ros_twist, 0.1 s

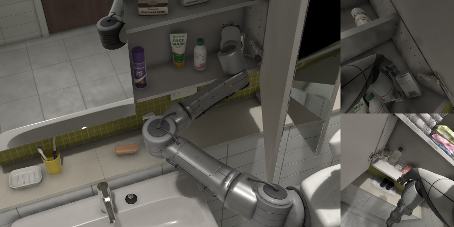R 576 -239 1403, 0 0 -100, 100 0 0, 104, tips 9 -10 133, 25 112 135, 7 113 135, -11 113 131. L 771 90 1378, 54 -24 -80, -79 18 -59, 51, tips 13 -18 134, 25 -84 135, 6 -86 135, -11 -86 131. Camera -566 645 2489, 68 -16 -71, -25 -97 -3

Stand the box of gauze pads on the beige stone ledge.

right_twist: {linear: {x: -0.005, y: -0.003, z: 0.001}, angular: {x: 0.00, y: 0.00, z: 0.00}}
right_gripper: {position: 0.104}
right_thumb: {thumb_x: 0.000, thumb_y: 0.000, thumb_z: 0.000}
right_index: {index_x: 0.000, index_y: 0.000, index_z: 0.000}
right_middle: {middle_x: 0.000, middle_y: 0.000, middle_z: 0.000}
right_ring: {ring_x: 0.000, ring_y: 0.000, ring_z: 0.000}
left_twist: {linear: {x: 0.142, y: -0.077, z: -0.008}, angular: {x: 0.42, y: -0.29, z: -0.31}}
left_gripper: {position: 0.053}
left_thumb: {thumb_x: 0.000, thumb_y: 0.000, thumb_z: 0.000}
left_index: {index_x: 0.000, index_y: 0.000, index_z: 0.000}
left_middle: {middle_x: 0.000, middle_y: 0.000, middle_z: 0.000}
left_ring: {ring_x: 0.000, ring_y: 0.000, ring_z: 0.000}
